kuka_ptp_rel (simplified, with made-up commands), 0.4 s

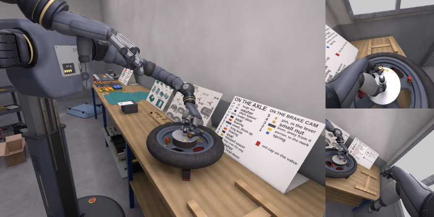R joints 86 79 -62 126 91 -59 15, 470 -241 459, 21 15 -97, 79 55 26, 96, tips 15 -11 124, 21 103 125, 4 105 126, -13 105 122, -28 103 103. L joints 56 50 -73 79 -70 44 165, 563 193 145, -27 -42 -87, -85 53 0, 16, tips 15 -25 124, 15 -68 125, 7 -44 72, -10 -39 64, -21 -39 58. Torso joints 807. Base. Camera 694 -568 523, -29 89 -34, 95 32 2

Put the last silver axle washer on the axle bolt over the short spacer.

R: PTP_REL {A1 0.01, A2 0.09, A3 0.02, A4 0.08, A5 0.04, A6 0.02, A7 0.00}
L: PTP_REL {A1 2.55, A2 2.24, A3 0.15, A4 3.35, A5 -0.76, A6 1.42, A7 2.46}
L: SET_middle({middle_x 0.0, middle_y 0.2, middle_z 0.9})
L: SET_ring({ring_x -0.1, ring_y -1.0, ring_z 1.4})
L: SET_little({little_x -0.3, little_y 0.1, little_z 2.0})
